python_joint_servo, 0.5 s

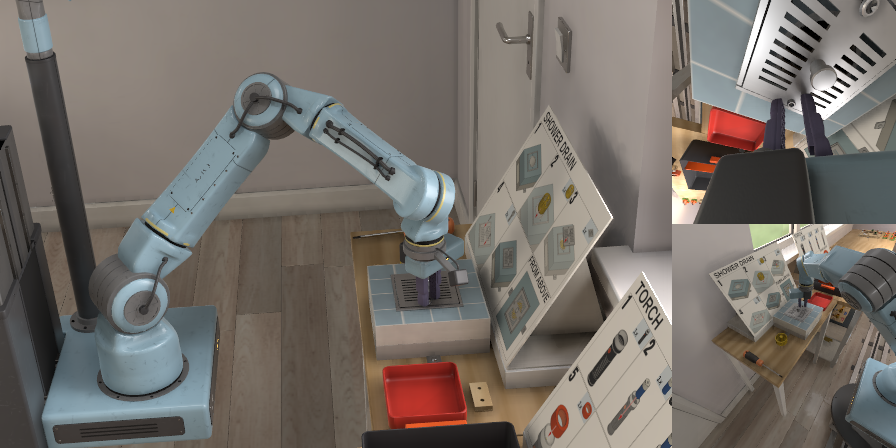R joints -29 43 -65 94 17 83 160, 569 -95 89, 0 0 -100, 75 66 0, 18. Torso joints 346. Base. Camera 404 -1583 1078, 1 87 -49, 100 -5 -5
arm.servo_j([-0.505, 0.745, -1.132, 1.644, 0.298, 1.451, 2.788])
arm.gripper.move(0.018)
torso.move(0.346)
base.move(0.000, 0.000, 0.000)

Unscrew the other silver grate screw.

arm.servo_j([-0.515, 0.765, -1.159, 1.634, 0.311, 1.475, 2.765])
arm.gripper.move(0.001)
